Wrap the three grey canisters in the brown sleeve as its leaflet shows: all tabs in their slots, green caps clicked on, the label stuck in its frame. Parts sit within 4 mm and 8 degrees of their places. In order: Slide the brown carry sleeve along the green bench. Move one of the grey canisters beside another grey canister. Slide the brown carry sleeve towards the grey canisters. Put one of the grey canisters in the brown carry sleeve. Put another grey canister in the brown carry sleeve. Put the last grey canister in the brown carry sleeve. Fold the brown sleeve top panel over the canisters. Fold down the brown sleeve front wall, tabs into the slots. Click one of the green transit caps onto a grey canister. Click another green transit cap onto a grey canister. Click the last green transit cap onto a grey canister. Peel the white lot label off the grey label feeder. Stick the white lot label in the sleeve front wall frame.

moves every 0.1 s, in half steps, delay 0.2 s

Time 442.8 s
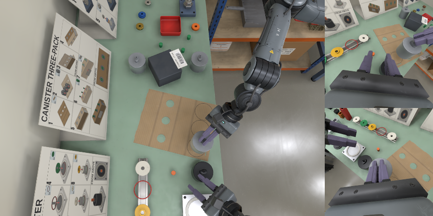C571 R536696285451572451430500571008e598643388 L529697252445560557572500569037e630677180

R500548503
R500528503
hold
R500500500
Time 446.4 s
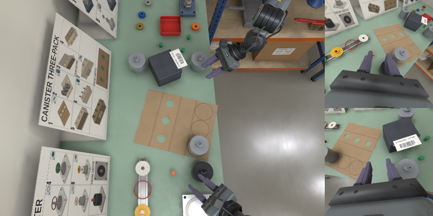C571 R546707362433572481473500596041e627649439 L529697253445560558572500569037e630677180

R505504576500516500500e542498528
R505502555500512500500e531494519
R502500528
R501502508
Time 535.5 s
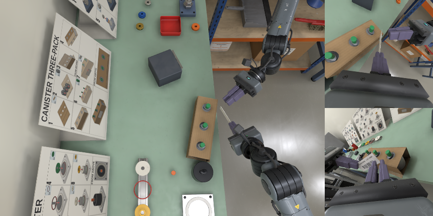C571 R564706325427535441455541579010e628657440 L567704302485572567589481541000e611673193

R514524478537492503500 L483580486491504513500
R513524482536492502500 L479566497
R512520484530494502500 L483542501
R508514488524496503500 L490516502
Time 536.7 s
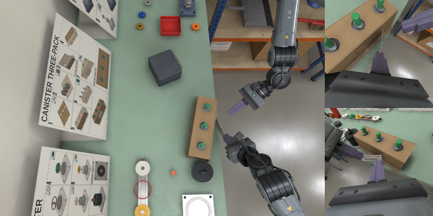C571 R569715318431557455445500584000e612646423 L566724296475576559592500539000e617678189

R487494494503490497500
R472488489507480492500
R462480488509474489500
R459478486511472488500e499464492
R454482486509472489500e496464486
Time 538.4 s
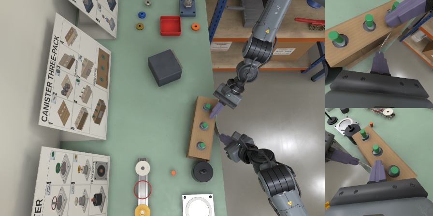C571 R551715314454568443422500563000e610641419 L562724296463577552581500558000e616680191

L489500501
L492502501
L494502500
hold
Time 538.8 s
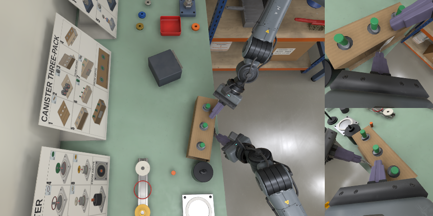C571 R551715314454568443422500563000e610641419 L558724295462577551580500560000e614680193

L500500500
hold
hold
hold
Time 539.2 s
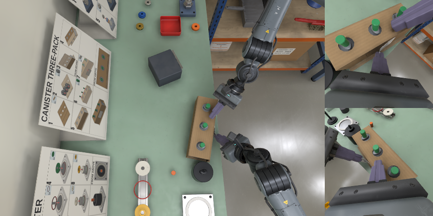C571 R551715314454568443422500563000e610641419 L558724295462577551580500560000e614680193

hold
L503500500
L504500501
hold
L503502500
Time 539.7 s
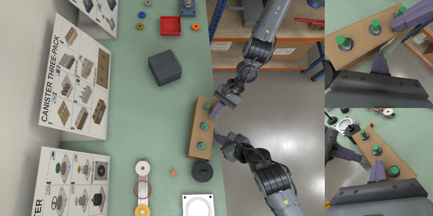C571 R551715314454568443422500563000e610641419 L558723295462577551580500560000e614680193

hold
hold
L503500500500500500518
hold
hold
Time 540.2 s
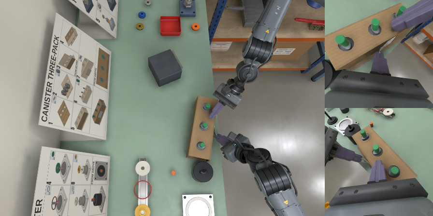C571 R551715314454568443422500563000e610641419 L558724295462577551580500560000e614680193

hold
hold
hold
L502502494
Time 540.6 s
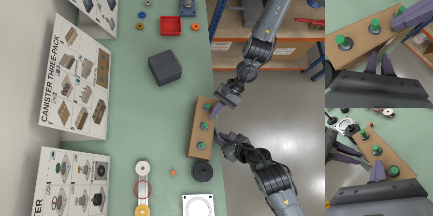C571 R551715314454568443422500563000e610641419 L558723295461577551580500560018e614680193

L505502483
L507500474
L508500473
L514504483500502500482
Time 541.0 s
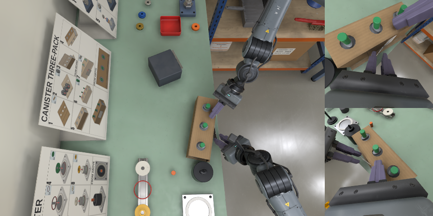C571 R551715314454568443422500563000e610641419 L558724293461577551580500560018e615680191

L521508500
L517516523
L506524545
L493522550
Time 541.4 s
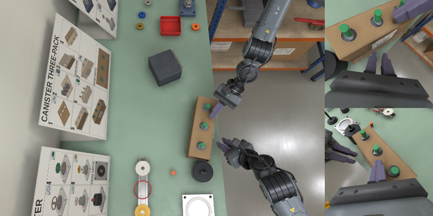C571 R551715314454568443422500563000e610641419 L561725291462577551580500560018e619679188

L486512538
L483504522
L481502510
L483500504
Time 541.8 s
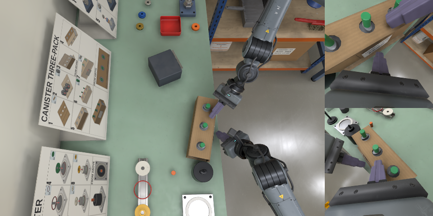C571 R551715314454569443422500563000e610641419 L559728300462577551580500560000e614683195

L493500502
L503500500500498500500
L511500499
L514500491
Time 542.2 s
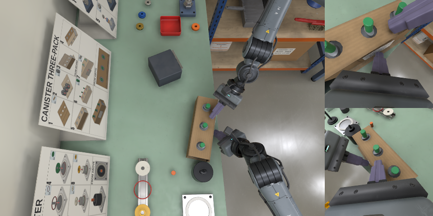C571 R551715314454568443422500563000e610641419 L557728301462577551580500560000e612684197

L507500477
L499500470
L500502473
L495502485
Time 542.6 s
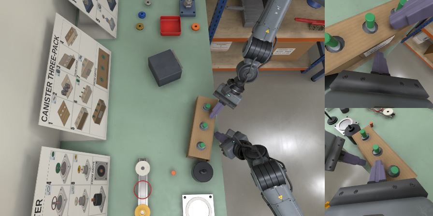C571 R551715314454568443422500563000e610641419 L558728298462577551580500560000e613683195

L486500495
L485500502
L493500502
L506502500
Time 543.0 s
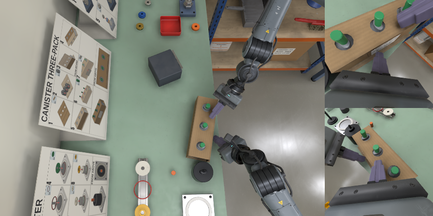C571 R551715314454568443422500563000e610641419 L556728295462577551580500560000e615682193

L513502498
L519500514
L520500544
L516500564
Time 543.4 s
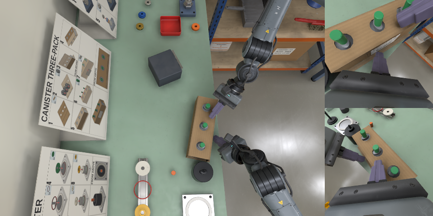C571 R551715314454568443422500563000e610641419 L558728296462577551580500560000e615683193

L514500563
L506502542
L491502519
L488500505
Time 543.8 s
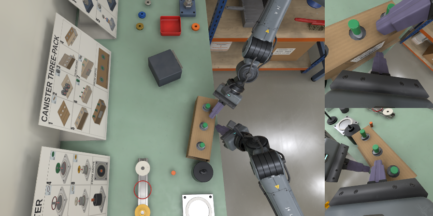C571 R551715314454569443422500563000e610641419 L560728308462577551580500560000e610686201

L493500502
hold
hold
hold
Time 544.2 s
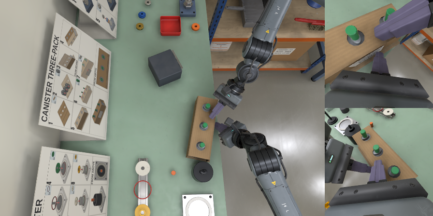C571 R551715314454568443422500563000e610641419 L558728309462577551580500560000e607686204

L521498494
R506510502 L542490486500500500515
R511486502501504498500 L546470469
R520460502500508500518 L538448456500500500531
R537458503495516506500 L533430447
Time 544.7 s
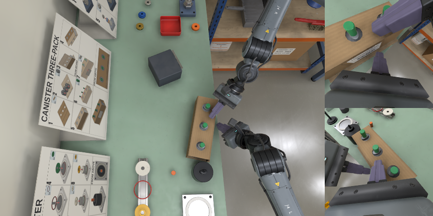C571 R551715314454569444422500563000e610641419 L562727308462577551580500560000e609686201

R559480509491526511533 L530424444500500500524
R571492509491530511500e508500512 L528438453
R569494510491530511528e500498500 L520456465
R552492508492524509500 L507476483
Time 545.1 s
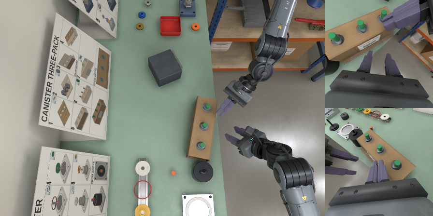C571 R561709316443564448433499574019e613638423 L571712295461577551580500560040e615674190

R536496505495516506500 L501492496
R519498503496508505500
R507500501499504502500 L500500500
hold
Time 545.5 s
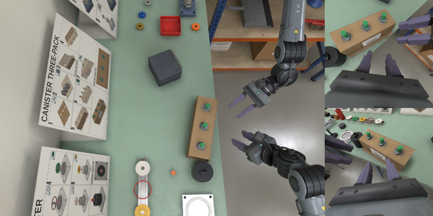C571 R571707317432558455444500583040e612638422 L573707292461577551580500560040e616672188

hold
hold
hold
hold
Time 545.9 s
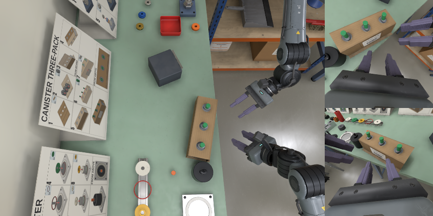C571 R572707317431557456446500584040e612638421 L573707292462577551580500560040e616672188

L497500500
hold
hold
hold
hold
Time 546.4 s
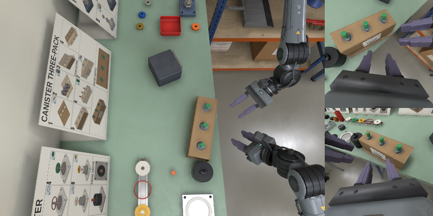C571 R572707317431557456446500584040e612638421 L572707292462577551580500560040e616672188

hold
hold
hold
hold
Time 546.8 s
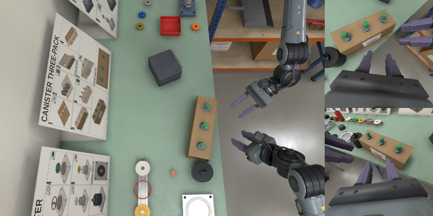C571 R572707317431557456446500584040e612638421 L572707292462577551580500560040e616672188

hold
hold
hold
hold
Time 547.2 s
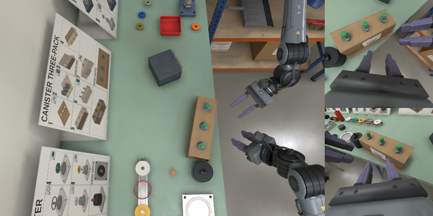C571 R572707317431557456446500584040e612638421 L572707292462577551580500560040e616672188

done
